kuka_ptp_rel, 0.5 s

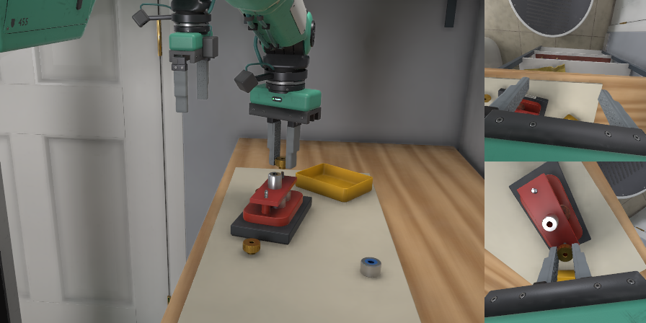R joints 83 6 -109 93 -98 71 -158, 494 80 102, 0 0 -100, -92 39 0, 22. L joints 112 29 -136 144 73 -55 112, 313 151 181, 0 0 -100, 0 100 0, 110. Torso joints 727. Camera 621 -777 382, -21 93 -31, 97 23 1

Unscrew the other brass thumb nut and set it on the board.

R: PTP_REL {A1 -2.61, A2 -7.53, A3 0.76, A4 -7.78, A5 -0.50, A6 0.65, A7 14.76}
R: GRIP(0.0)
L: PTP_REL {A1 0.01, A2 0.01, A3 0.00, A4 -0.02, A5 0.04, A6 0.01, A7 -0.05}
